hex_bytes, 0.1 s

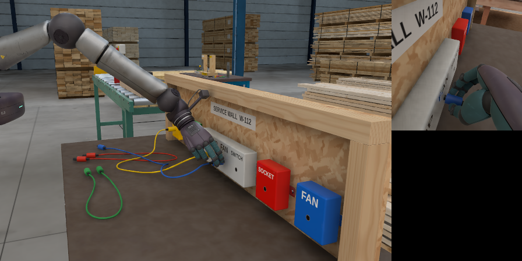R 63 330 1006, 48 86 15, 30 0 -95, 12, tips 13 33 124, 23 60 124, 5 62 125, -10 43 56, -22 41 51. Base. Camera 412, 0 23 97, 100 0 0

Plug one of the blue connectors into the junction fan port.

8157FC8097F680A817FFF80E801808800800800800800800800800800800800800800800800
